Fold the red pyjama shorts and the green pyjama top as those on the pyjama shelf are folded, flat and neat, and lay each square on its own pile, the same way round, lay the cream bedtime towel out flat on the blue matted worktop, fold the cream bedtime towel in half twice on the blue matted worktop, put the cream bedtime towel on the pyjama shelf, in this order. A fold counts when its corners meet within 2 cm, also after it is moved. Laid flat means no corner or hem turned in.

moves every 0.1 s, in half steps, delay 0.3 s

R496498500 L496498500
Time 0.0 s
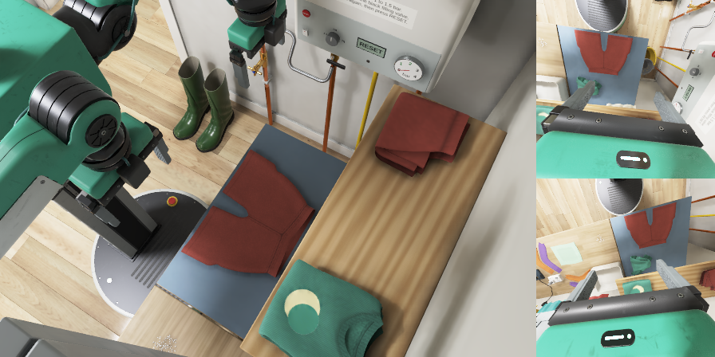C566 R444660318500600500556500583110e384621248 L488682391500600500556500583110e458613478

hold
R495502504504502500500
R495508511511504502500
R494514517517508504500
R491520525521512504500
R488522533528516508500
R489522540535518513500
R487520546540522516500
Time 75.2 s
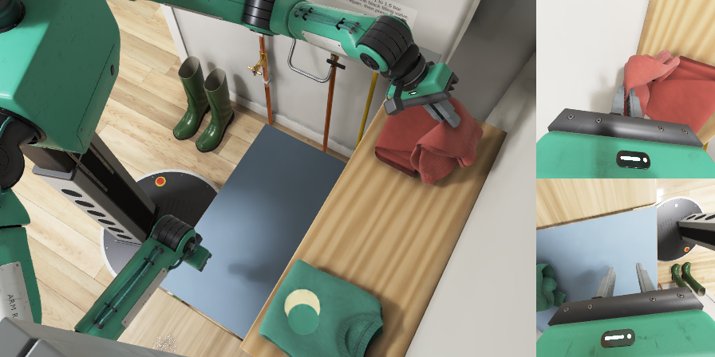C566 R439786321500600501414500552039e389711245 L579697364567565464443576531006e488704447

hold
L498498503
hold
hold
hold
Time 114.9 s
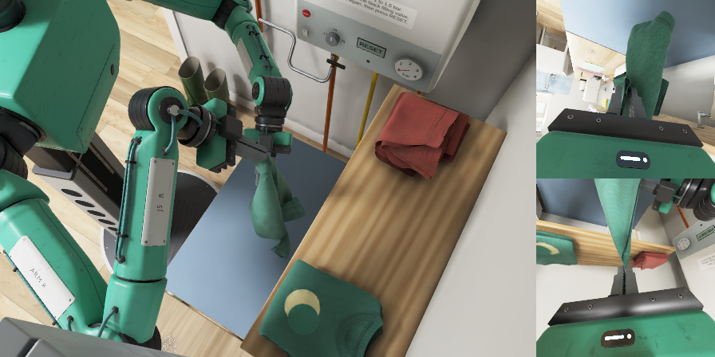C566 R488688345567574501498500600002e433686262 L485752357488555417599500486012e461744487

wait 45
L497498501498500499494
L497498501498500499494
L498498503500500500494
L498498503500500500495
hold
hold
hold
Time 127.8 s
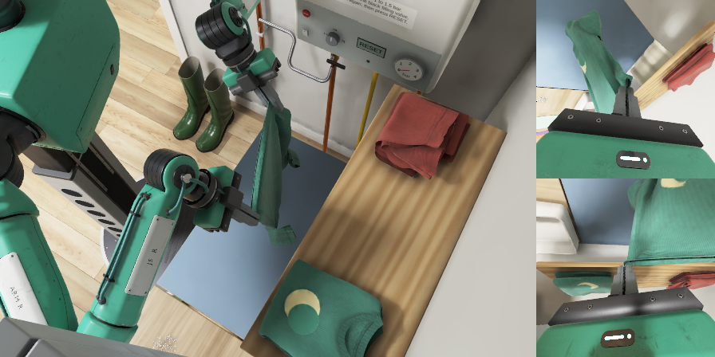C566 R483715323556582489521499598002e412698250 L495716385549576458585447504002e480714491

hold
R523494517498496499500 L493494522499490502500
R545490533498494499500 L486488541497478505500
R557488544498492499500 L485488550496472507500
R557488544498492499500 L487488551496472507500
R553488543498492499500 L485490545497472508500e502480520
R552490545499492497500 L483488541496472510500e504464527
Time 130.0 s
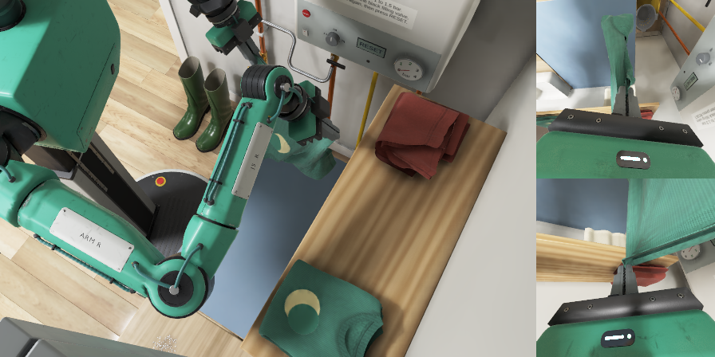C566 R526711369560580498502500600002e453697289 L484712414543587474568488572002e475699512

R532498554501496498500e522494552 L486498508486482515500
R518498531 L489498502490490508500
L496496500496496502500
R498496496
R497498493
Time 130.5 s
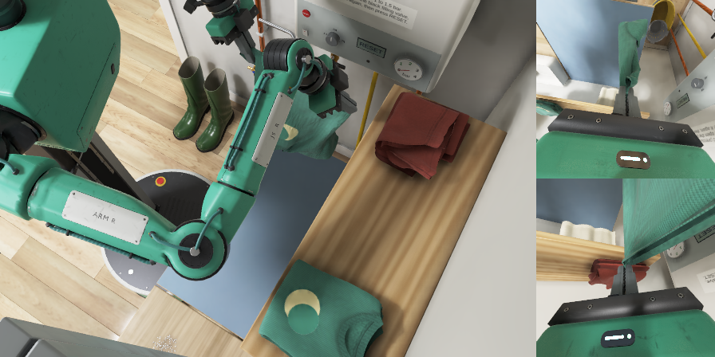C566 R535712385561579501499500600002e460695303 L482712418536588469555507583002e470701518

L495498497
hold
hold
hold
hold
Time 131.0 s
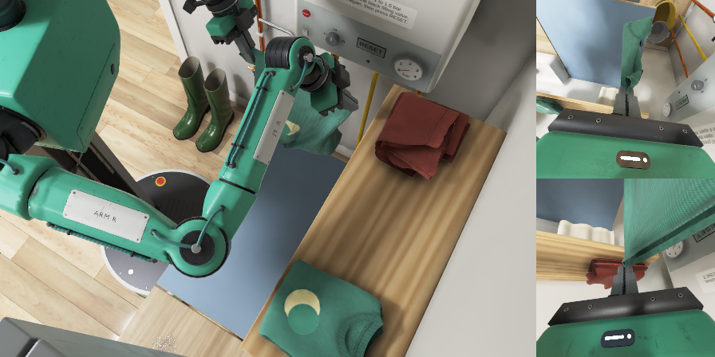C566 R535711385561579501498500600002e460695305 L482712417536588469555508583002e469701519

hold
hold
hold
hold
hold
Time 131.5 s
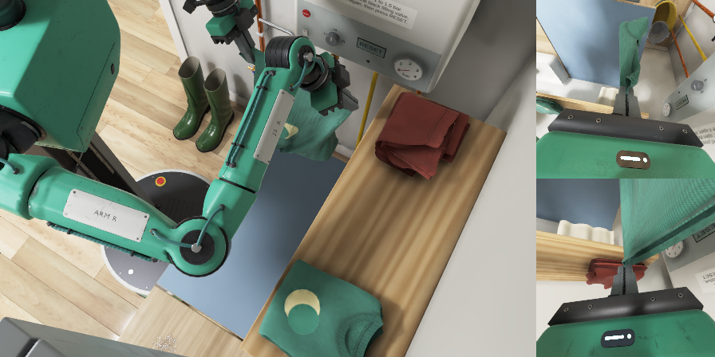C566 R535711385561579501499500600002e460695305 L482712417536588469555507583002e469701519

hold
hold
hold
hold
hold
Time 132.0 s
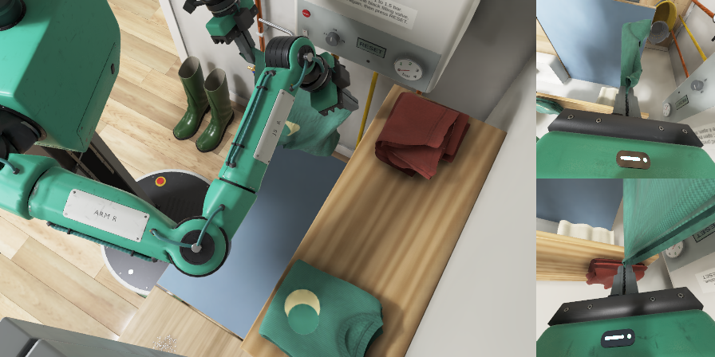C566 R535711385561579501499500600002e460695305 L482712417536588468555508583002e469701519

hold
hold
hold
hold
hold
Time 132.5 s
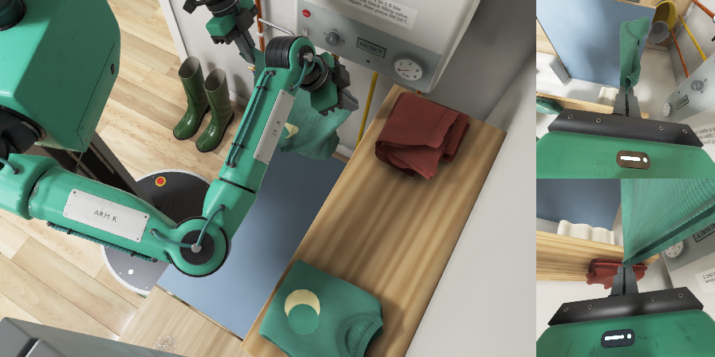C566 R535711385561579501499500600002e460695305 L482712417536588468555508583002e469701519

hold
hold
hold
hold
hold
hold
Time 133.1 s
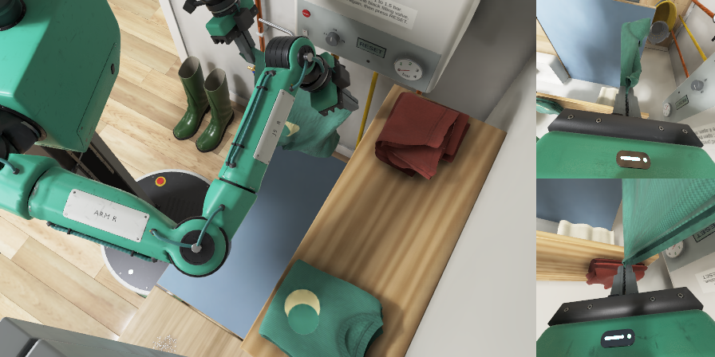C566 R535711385561579501499500600002e460695305 L482712417536588468555508583002e469701519

hold
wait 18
R497520498 L496520500499500502500
R498544496 L494544498496502502500
R496556495 L492554497
R494554494 L493554496497502501500
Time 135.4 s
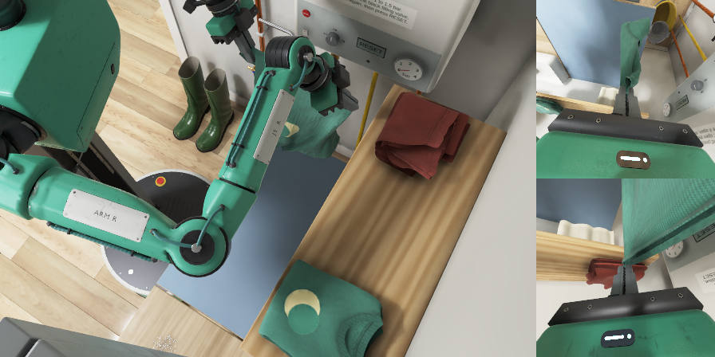C566 R535712385561579501499500600002e460695305 L482712417536588468555508583002e469701519

R493552493 L494552494496502502500
R494550491 L493552493496502502500
R490550489499500497500e489524491 L488550490497502501500
R486550484499502497500e486522484 L484552485497502501500
R481550474 L480550475
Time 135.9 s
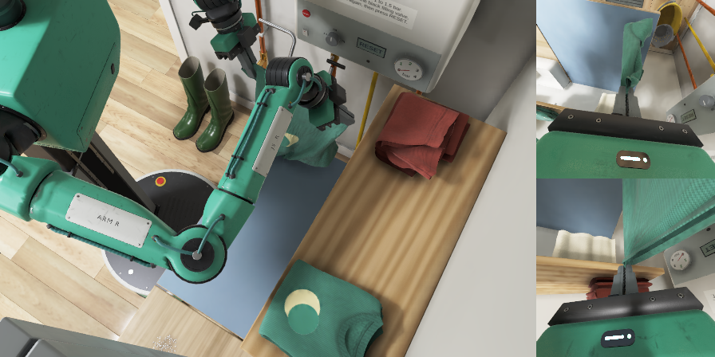C566 R535726384561579501499500600002e458702304 L481727417533588465556511582002e463708523

R477548466499502497500 L475548468
R474548459499502497500 L469546459497500501500
R470548455499504497500 L465548454
R466546452 L464548453
R465546451499504497500 L464548453499502502500
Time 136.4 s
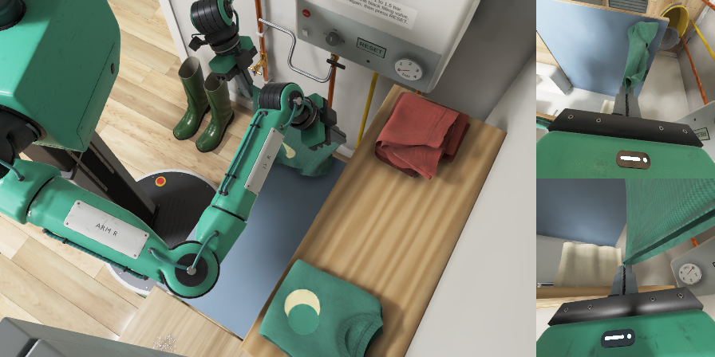C566 R531740378563578500500500600002e453710298 L477740411532587463557513581002e461716521

R466546452e465520459 L464546453
R468548454e465518461 L465546454
R471546456500502500500e464518463 L467548455502500501500
R470548457e463518465 L468546458504498500500
R471546456 L468546458506498502500
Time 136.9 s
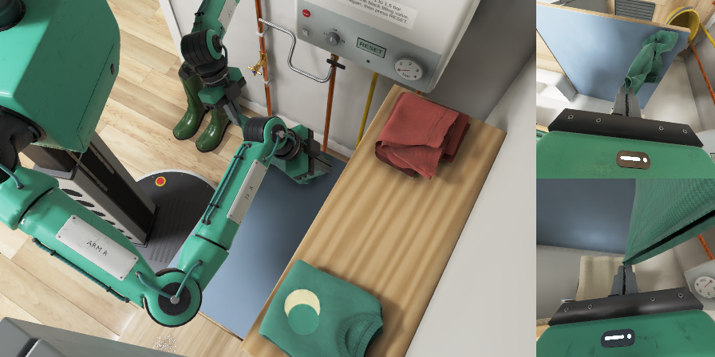C566 R523753366564577498503500600002e444717287 L469753399531587462558515580002e461729510

R471548456 L468548458508498503500
R471546456499500502500 L470546457508498503500
R470548455 L469548456508498503500e498530440
R471546456 L467546455508498503500e497528441
R471546456500500500500 L467546455508498503500e494528439
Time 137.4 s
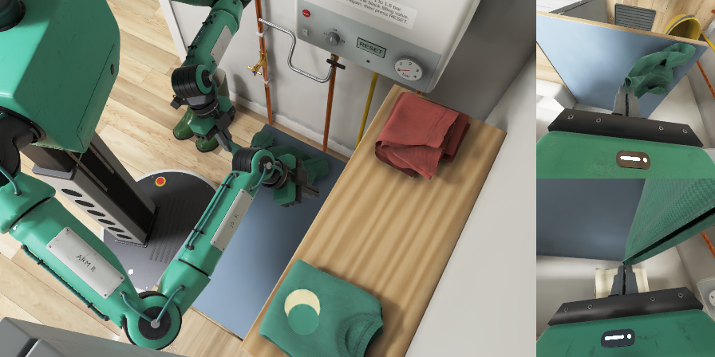C566 R516766355564577498504500600002e434722277 L462766388529590467556512582002e461740495

R470544455501500503500 L468544454506498502500e491530440
R471542453 L468544454506498502500e488528440
R471542453 L468542454508496503500e487526439
R471540453499500502500 L468540454508496503500e486522436
R469540452500496504500 L467540451510498504500
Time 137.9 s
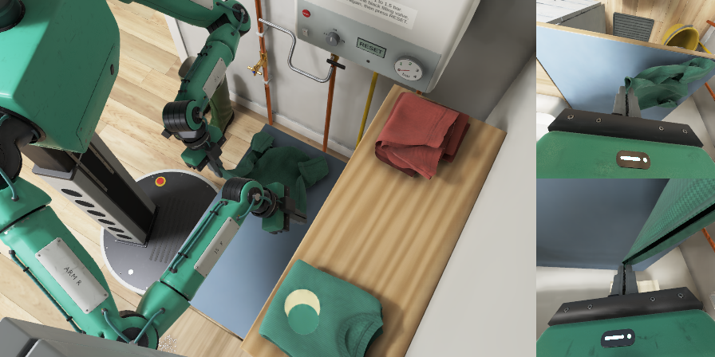C566 R508779343562578498503500600002e422724269 L454779375528592474555507583002e459748479

R470536450498492506500 L467538451512498503500
R468536449498492506500 L466536450515496502500
R468536449500492507500e469480471 L468534449517496504500
R470534447500490507500 L468532449517498504500
R471532446499490509500 L467532448515498502500
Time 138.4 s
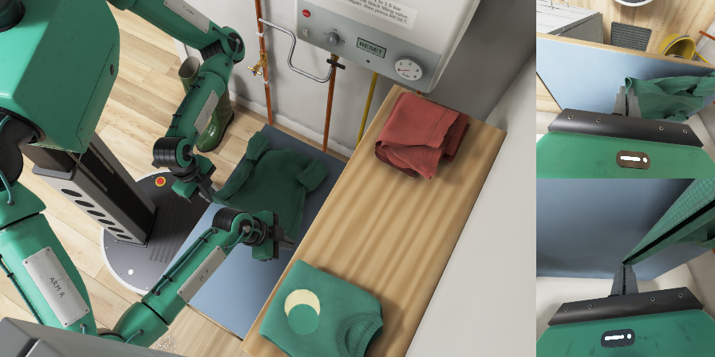C566 R500791328559581500499500600002e409723259 L446791361525596486552499586002e454755457

R468532446497490508500 L468532446515496502500e475500420
R468532446498490506500 L470530447515496502500
R469530445500492507500 L471528446515498502500
R471526448500492507500 L471526448512498503500
R481514467 L480514468508498503500
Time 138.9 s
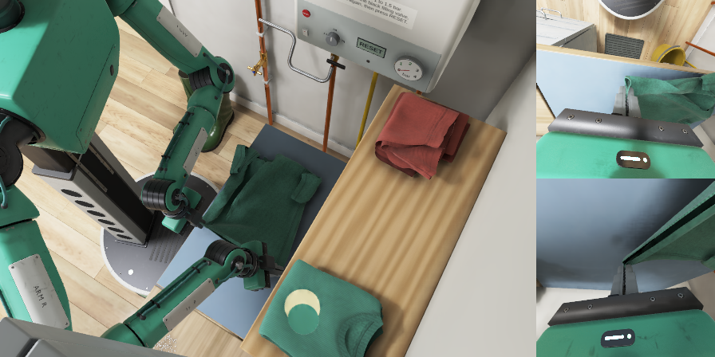C566 R493799314553584505491500600002e402718253 L439800347523597500550489586002e448757439

R492504490499498502500 L491502492
hold
hold
hold
hold
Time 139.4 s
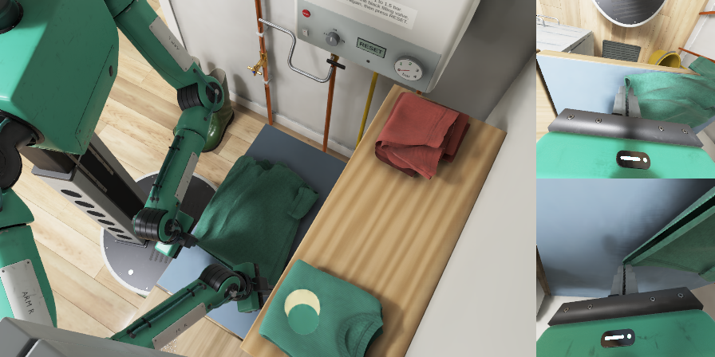C566 R488804305550587507486499599002e396715249 L434804338521598508549483586002e442756425

hold
hold
hold
hold
hold
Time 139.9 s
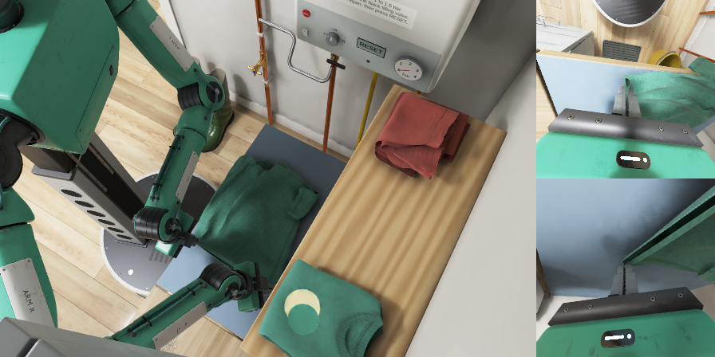C566 R488804305550587507486500599002e396715249 L434804338520598508549483586002e442756425

hold
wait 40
Le509492494
L499500502e527478491
Le542466486
Le546460484
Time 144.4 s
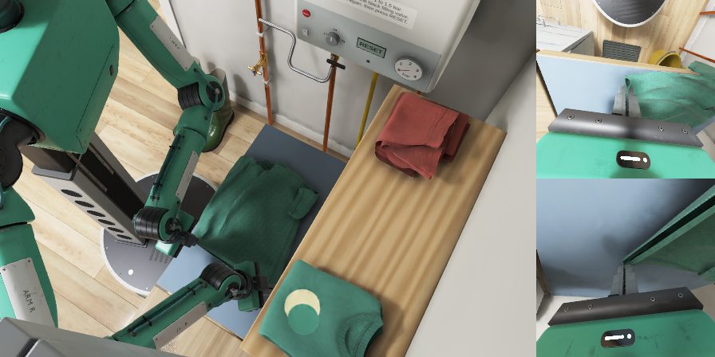C566 R488804305550587507486500599002e396715249 L434804338520598508549483586002e442756425

Le544458483
R497502501499494497500 L497502501503500502500e532464480
R493510496499488497500 L497512498508500503500e513474473
R491514492500484496500 L494516494511498505500e497486472
R493512493500482496500 L494514494513498506500e488492474
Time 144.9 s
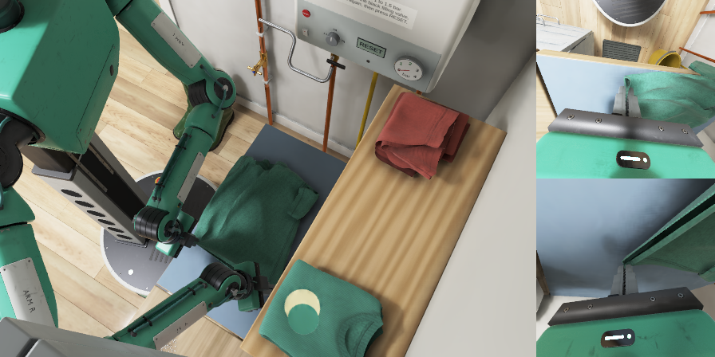C566 R488804305550587507486500599002e396715249 L434804338521598508549483586002e452748422

R496506495500484496510 L497508498508500505510
R498500499501492498508 L497502501
R496500502500498500516 L499500502499500502519
hold
R496498500 L496498500496500502500
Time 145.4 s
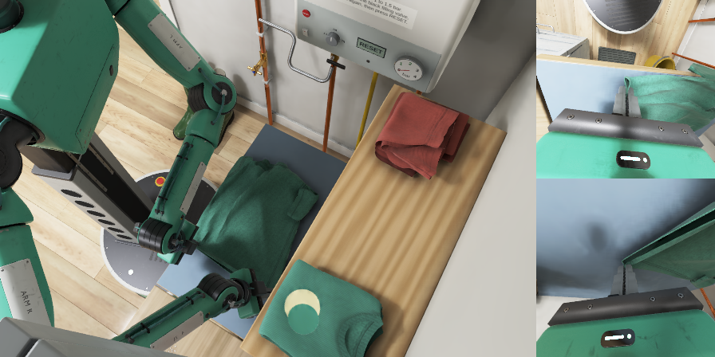C566 R487807304551585514473500596004e395713248 L433808336516597516549478584004e452744416

R494496494499500502500 L492498495493500503500
R489498488500500504500 L489500488492500505500
R486498484498500506500 L484500480492500505500
R482498479497500505500 L482500477491500504500
R481496478498500503500 L480500475491500504500e497494486
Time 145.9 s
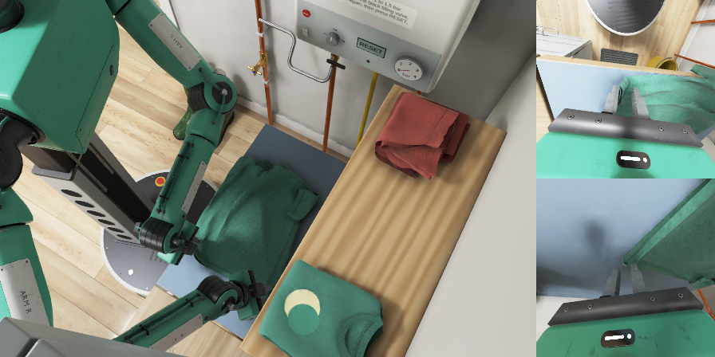C566 R486807303551585515472500596020e394713248 L432808336514598514550481585023e452745416

R482498479500500504500 L482500479492502505500e503490488
R486498484500500504500 L488500485491502506500e502496494
R488494490497498505505 L493496493492500505504
R487486494496494507500 L497486501492500502500
R485474502496490510509 L500472504493500500507
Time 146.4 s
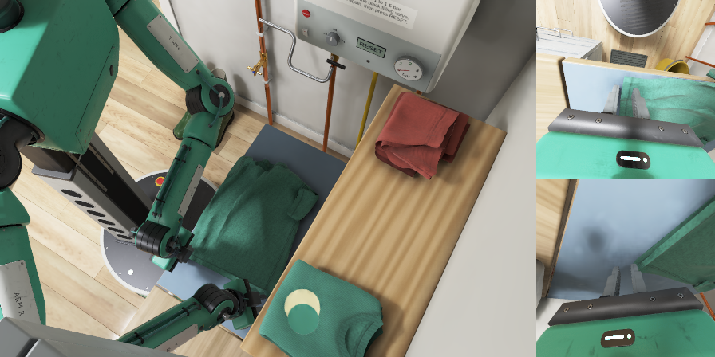C566 R482808297546587514472499596020e392709245 L428809329510599506551490585023e451744414

R479462508496488510500e502466489 L506458506494500501500
R474450512497488508505e496462488 L507442507496500500504
R470440514496488510500 L510430511496500500500
R467432519496488510505 L512422515494500501504
R465426521496488510500 L516414520494500501500e535474515
